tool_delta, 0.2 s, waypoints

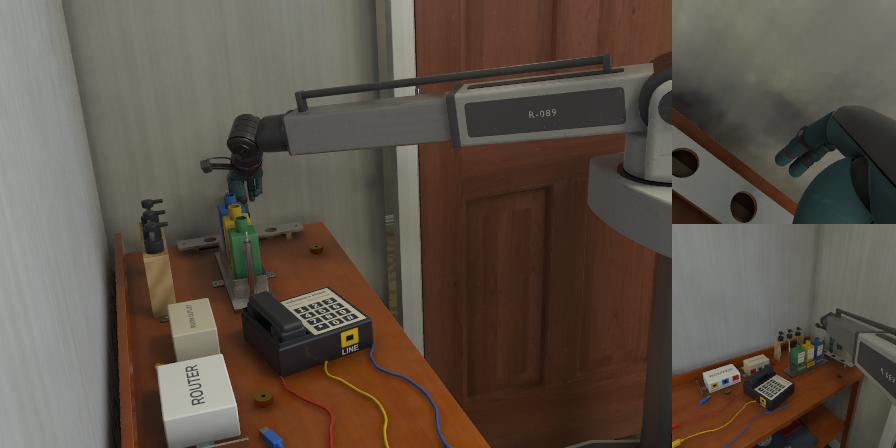R -245 599 1604, 1 100 0, -27 0 96, 58, tips 15 11 122, 24 85 123, 7 84 122, -9 31 78, -18 32 70. Base. Camera 666, -2 37 93, 100 7 0

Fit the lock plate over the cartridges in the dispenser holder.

R501500511500500500501t500500500i500500500m500500500r500500499l500500501 B500500500
